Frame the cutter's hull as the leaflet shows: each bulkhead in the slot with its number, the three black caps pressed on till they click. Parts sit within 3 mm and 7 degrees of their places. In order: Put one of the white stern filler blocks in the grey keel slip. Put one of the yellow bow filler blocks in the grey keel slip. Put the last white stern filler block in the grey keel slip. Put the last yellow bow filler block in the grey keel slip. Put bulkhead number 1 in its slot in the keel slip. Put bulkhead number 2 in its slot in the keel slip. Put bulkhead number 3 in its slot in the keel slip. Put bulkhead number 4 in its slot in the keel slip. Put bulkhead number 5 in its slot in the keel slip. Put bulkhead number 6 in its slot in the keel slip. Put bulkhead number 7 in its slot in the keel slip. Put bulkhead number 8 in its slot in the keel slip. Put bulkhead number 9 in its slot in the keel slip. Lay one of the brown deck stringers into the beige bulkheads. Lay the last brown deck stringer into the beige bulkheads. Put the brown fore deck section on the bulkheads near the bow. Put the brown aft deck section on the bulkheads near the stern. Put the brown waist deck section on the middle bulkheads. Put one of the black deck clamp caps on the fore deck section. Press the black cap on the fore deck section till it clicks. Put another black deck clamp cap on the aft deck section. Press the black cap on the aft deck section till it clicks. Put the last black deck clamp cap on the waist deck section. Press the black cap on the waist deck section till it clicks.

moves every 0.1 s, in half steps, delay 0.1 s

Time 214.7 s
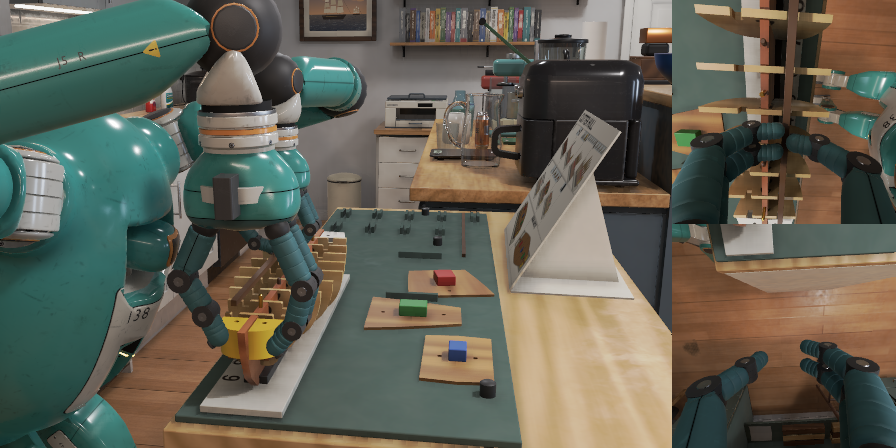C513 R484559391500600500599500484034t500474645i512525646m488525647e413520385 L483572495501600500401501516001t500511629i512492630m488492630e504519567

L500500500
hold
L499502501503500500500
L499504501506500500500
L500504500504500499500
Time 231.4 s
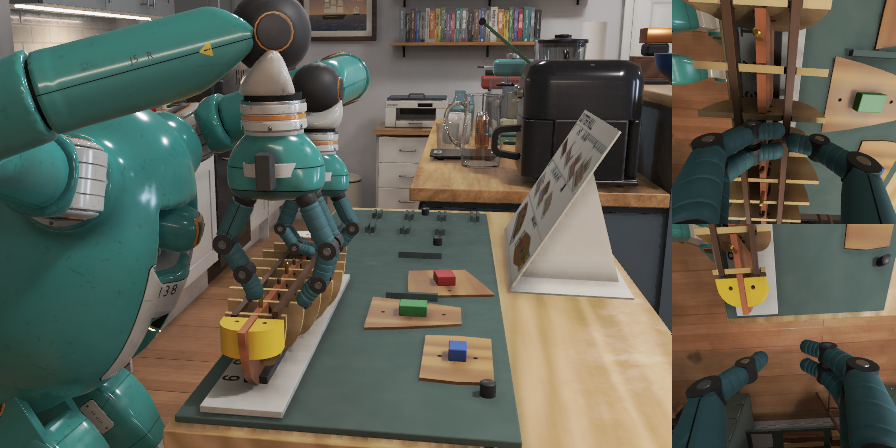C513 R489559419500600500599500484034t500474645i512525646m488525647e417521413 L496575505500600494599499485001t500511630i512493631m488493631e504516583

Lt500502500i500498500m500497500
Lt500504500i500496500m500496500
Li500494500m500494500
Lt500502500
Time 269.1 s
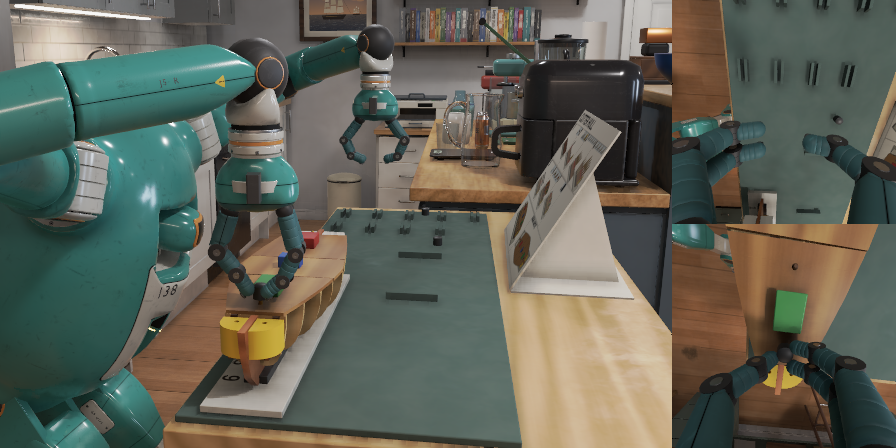C513 R480569450498600499600502502009t500486645i512514646m488510645e417521413 L522559619500600500599500484035t500527629i512474631m488475631e471518672

R500504500
hold
hold
Rt500502500i500497499
Rt500499500i500499500
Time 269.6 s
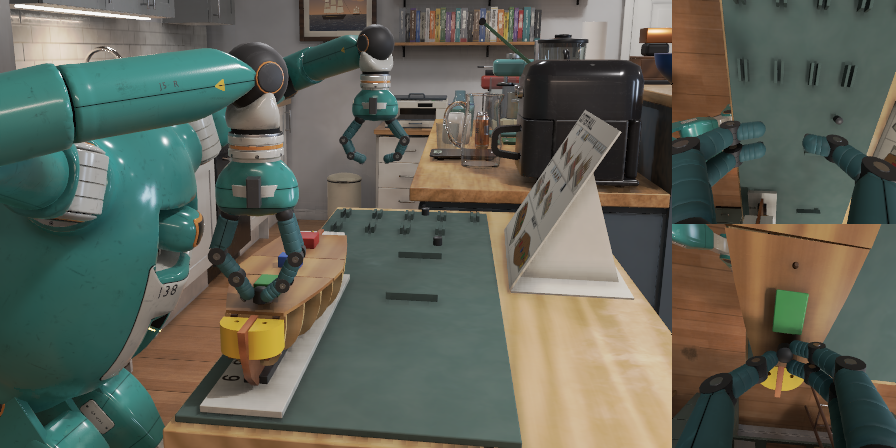C513 R480570450498600500600502502009t500486645i512514646m488510645e417521413 L522559619500600500599500484035t500527629i512474631m488475631e471518672

Rt500499500i500502500m500502500
Rt500497500i500503500m500503500
Rt500497500i500504500m500505501
Rt500496500i500504500m500505500
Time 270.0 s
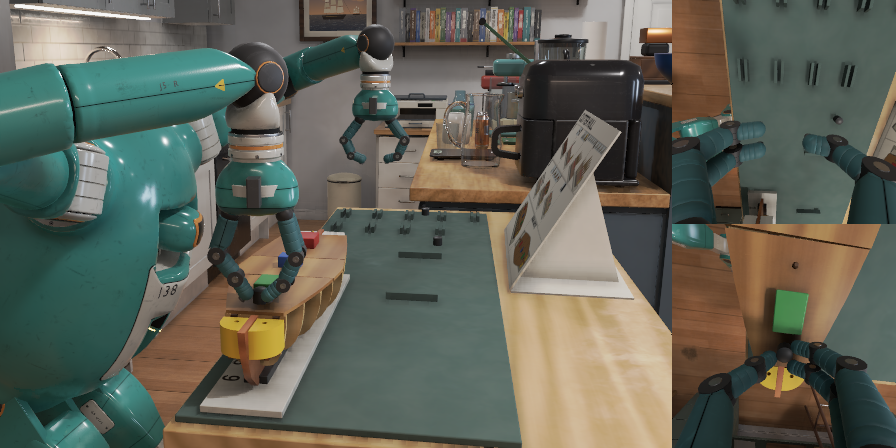C513 R480570450498600500600502502012t500484645i512516646m488511645e417521413 L522559619500600500599500484035t500527629i512474631m488475631e471518672

Rm500506501
Rt500497500i500502500m500506501
Ri500502500m500505501
Rm500504501
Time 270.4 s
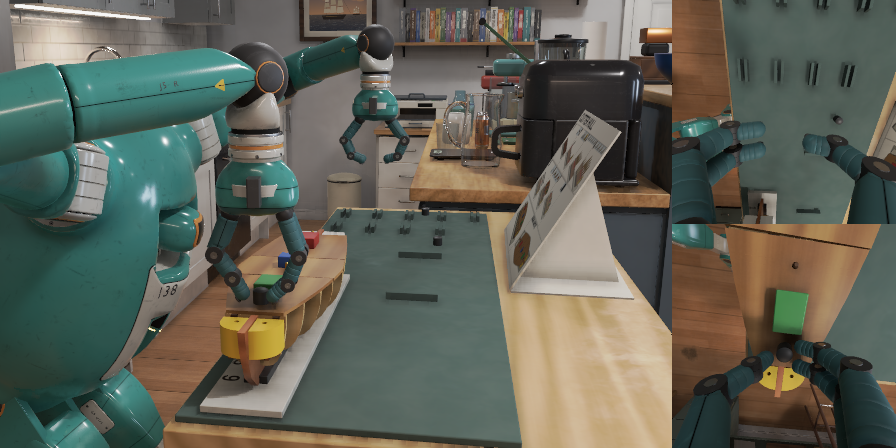C513 R480570450498600500600502502021t500480645i512519646m488517645e417521413 L522559619500600500599500484035t500527629i512474631m488475631e471518672

R500496500
R500486500
R506478500t500499500
R515478505
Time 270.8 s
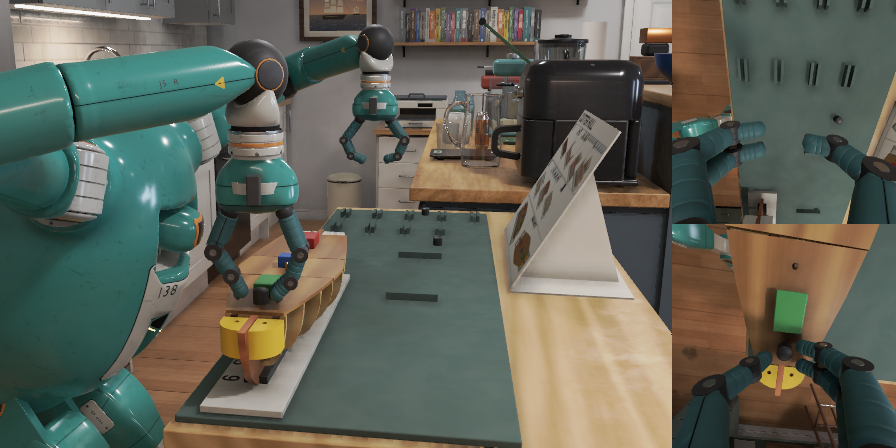C513 R480568450498600500600502502025t500479645i512521646m488520646e417521413 L522559619500600500599500484035t500527629i512474631m488475631e471518672

R524486508
R525496506
R518506505
R507514502
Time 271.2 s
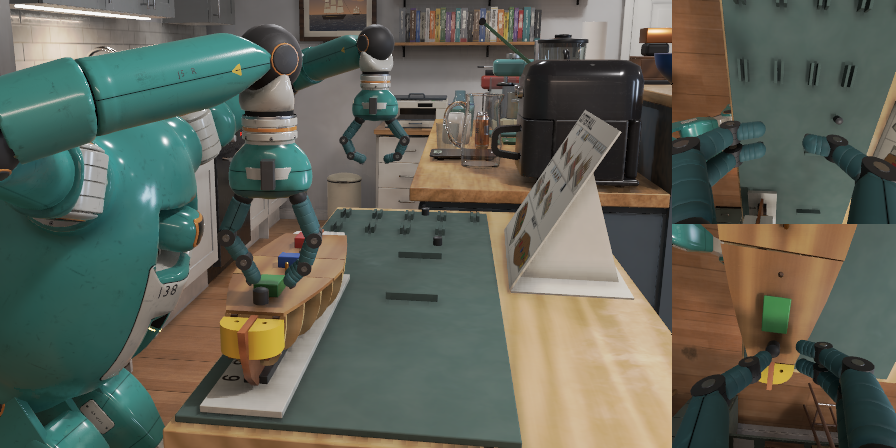C513 R484565451498600500600502502026t500478645i512521646m488520646e423521413 L522559619500600500599500484035t500527629i512474631m488475631e471518672

R500518500
R500520500
R501522499t500500501
R503522500
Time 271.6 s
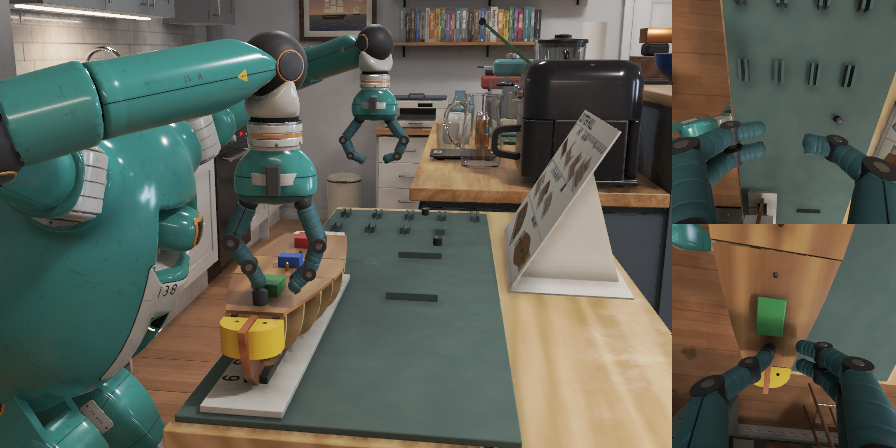C513 R485567451498600499600502501025t500479644i512521646m488520646e424521413 L521559620500600500599500484035t500527629i512474631m488475631e471518672

hold
Rt500499503
Rt500498503
hold
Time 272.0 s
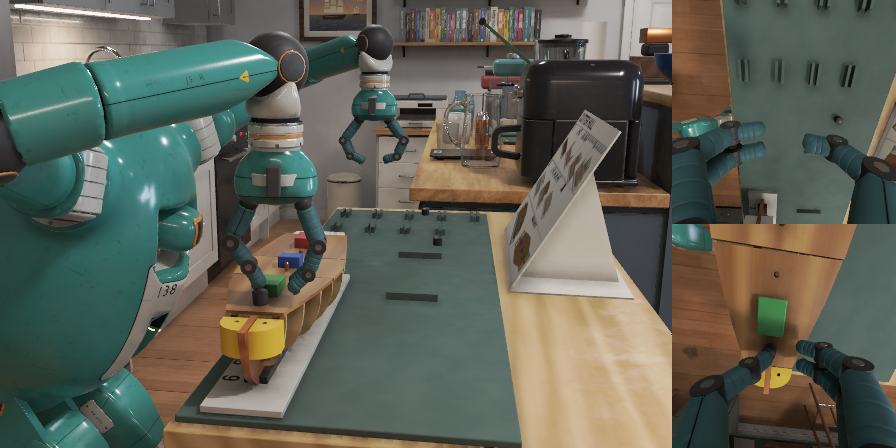C513 R485567451497600499600503502024t500479644i512521646m488520646e424522413 L521559620500600500599500484035t500527629i512474631m488475631e471518672

Rt500498503
Lt500502503i500498502m500498502
Rt500497503 Lt500510510i500488510m500488510
Lt500529517i500471516m500470516
Lt500539514i500463514m500463514
Lt500535507i500467507m500467507
